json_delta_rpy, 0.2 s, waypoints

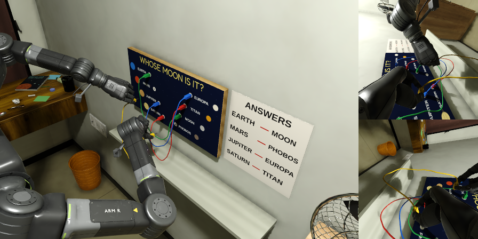R 550 26 991, 70 -8 -71, 11 99 0, 1, tips 15 35 124, 16 58 125, 7 45 63, -10 43 56, -22 42 51. L 550 136 1110, 70 9 -71, -13 99 0, 1, tips 14 -35 124, 17 -57 125, 7 -45 63, -10 -42 56, -22 -42 51. Base. Camera 17 -720 1695, 57 60 -57, 73 -68 0

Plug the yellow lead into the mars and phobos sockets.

{"right": {"position": {"x": 38.7, "y": -2.2, "z": 3.5}, "rotation": {"roll": 0.1, "pitch": 0.2, "yaw": 5.7}, "grip": 0.00, "thumb": {"thumb_x": 2.1, "thumb_y": 15.8, "thumb_z": -5.8}, "index": {"index_x": 2.4, "index_y": -14.1, "index_z": -5.6}, "middle": {"middle_x": -0.1, "middle_y": -0.5, "middle_z": 0.4}, "ring": {"ring_x": 0.1, "ring_y": -0.4, "ring_z": 0.2}, "little": {"little_x": 0.4, "little_y": -0.1, "little_z": 0.2}}, "left": {"position": {"x": 38.6, "y": 0.3, "z": 4.3}, "rotation": {"roll": 0.0, "pitch": 0.0, "yaw": -5.9}, "grip": 0.00, "thumb": {"thumb_x": 2.1, "thumb_y": -14.2, "thumb_z": -4.9}, "index": {"index_x": 1.9, "index_y": 15.6, "index_z": -6.1}, "middle": {"middle_x": 0.0, "middle_y": 0.5, "middle_z": 0.3}, "ring": {"ring_x": 0.0, "ring_y": 0.1, "ring_z": 0.1}, "little": {"little_x": 0.4, "little_y": 0.0, "little_z": 0.0}}, "base": {"forward": 0.2, "left": 0.1, "turn_left": 0.0}}
